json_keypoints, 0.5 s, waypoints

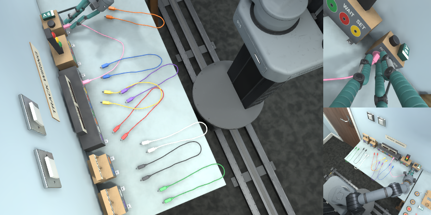R 685 -386 54, 88 5 -47, 47 4 88, 21. Base. Camera 575 348 1078, -10 -25 -96, -93 37 0
{"arm": {"points": [579.1, -392.6, 111.1, 674.9, -387.0, 36.2, 694.3, -385.5, 72.4]}, "base": [0.0, 0.0, 0.000]}

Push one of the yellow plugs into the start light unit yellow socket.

{"arm": {"points": [533.5, -311.4, 146.1, 628.7, -315.1, 69.5, 650.3, -315.9, 110.2]}, "base": [0.1, 0.0, 0.000]}
